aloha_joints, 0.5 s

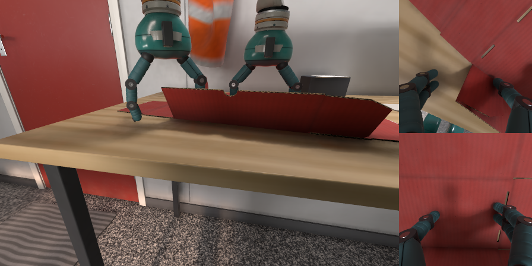R joints 117 49 -73 88 -89 91 -16, 567 -78 18, 1 0 -100, -17 -99 0, 99, tips 0 -57 145, 12 58 146, -12 60 146. L joints 110 59 -64 111 -89 95 13, 485 107 29, 1 -1 -100, 44 -90 1, 101, tips 0 60 145, 12 -58 147, -12 -58 147. Torso joints 296. Base. Camera 177 11 97, 93 11 -35, 12 -99 0
[1.916, 1.023, -1.113, 1.932, -1.556, 1.665, 0.222, 0.80, 0.000, 0.060, 0.145, 0.012, -0.058, 0.147, -0.012, -0.058, 0.147, 2.040, 0.861, -1.272, 1.537, -1.556, 1.586, -0.274, 0.78, 0.000, -0.057, 0.145, 0.012, 0.058, 0.146, -0.012, 0.060, 0.146, 0.296, 0.000, 0.000, 0.000]

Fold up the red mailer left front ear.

[1.995, 1.028, -1.066, 1.897, -1.474, 1.740, 0.205, 0.80, 0.000, 0.060, 0.145, 0.012, -0.057, 0.146, -0.012, -0.058, 0.147, 2.038, 0.872, -1.266, 1.547, -1.544, 1.585, -0.268, 0.78, 0.000, -0.058, 0.146, 0.012, 0.057, 0.147, -0.012, 0.058, 0.146, 0.295, 0.000, 0.000, 0.000]
